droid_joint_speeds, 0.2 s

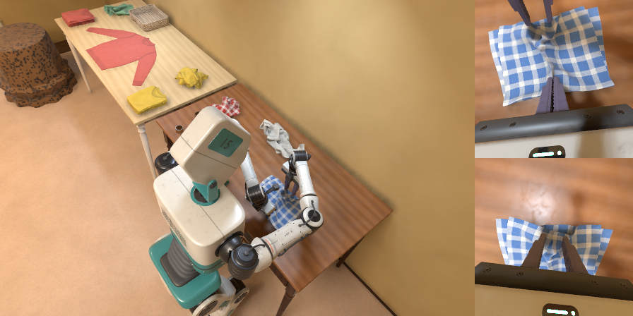R joints 80 6 -81 63 -103 92 57, 543 -17 832, 1 0 -100, -1 -100 0, 38. L joints 95 4 -108 113 -115 81 114, 392 -30 819, 41 1 -91, -1 -100 -1, 2. Torso joints 305. Base. Camera -229 -516 2118, 41 49 -77, 79 -61 3

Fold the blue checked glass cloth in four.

[0.02, -0.15, -0.06, -0.34, -0.16, -0.22, -0.17, 0.70, 0.00, 0.00, 0.00, 0.00, 0.00, 0.00, 0.00, 0.96, 0.000, 0.000, 0.000, 0.00]
